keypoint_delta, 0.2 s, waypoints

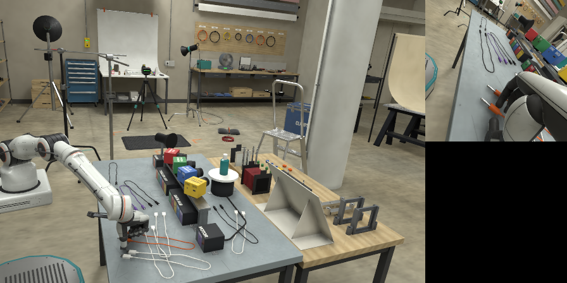R -284 834 1122, 1 100 5, 11 -5 99, 12, tips 25 43 155, 25 91 156, 9 62 106, -14 57 94, -30 55 85. Base. Camera 836, 2 31 95, 100 -8 0

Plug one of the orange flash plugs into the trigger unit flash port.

R500508506501499496499501488t500500500i500500500m500500499r500500499l500500499 B500500500
